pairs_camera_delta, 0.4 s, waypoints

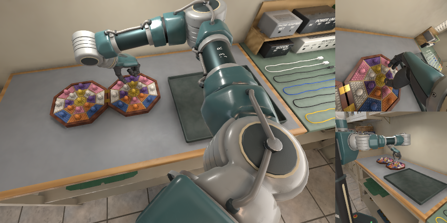R -160 -144 623, 4 54 84, 61 -68 41, 37, tips 15 21 125, 24 72 125, 6 73 125, -10 41 65, -22 40 58. Base. Head -46 57. Camera 1344, 0 -54 -84

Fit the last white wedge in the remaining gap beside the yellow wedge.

position x=+83 y=-3 z=-41 rotation rx=+0.4 ry=+2.1 rz=+8.4 grip=-1 thumb thumb_x=+0 thumb_y=+0 thumb_z=+0 index index_x=+0 index_y=+0 index_z=+0 middle middle_x=+0 middle_y=-1 middle_z=+0 ring ring_x=+0 ring_y=-1 ring_z=+1 little little_x=+1 little_y=-1 little_z=+2 | base forward=+0 left=+0 turn_left=+0.0 | head pan=+0.1 tilt=+0.0
